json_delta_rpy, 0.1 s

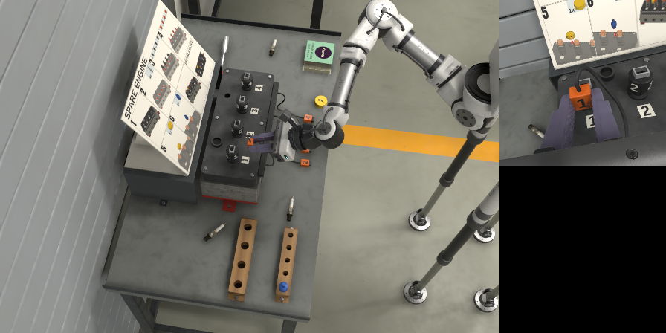R 829 164 257, 89 0 -46, 0 -100 0, 21. Base. Camera 704 1016 1681, 8 -48 -87, -99 -16 0

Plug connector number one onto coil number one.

{"arm": {"position": {"x": 11.7, "y": 0.1, "z": -4.0}, "grip": 0.00}}
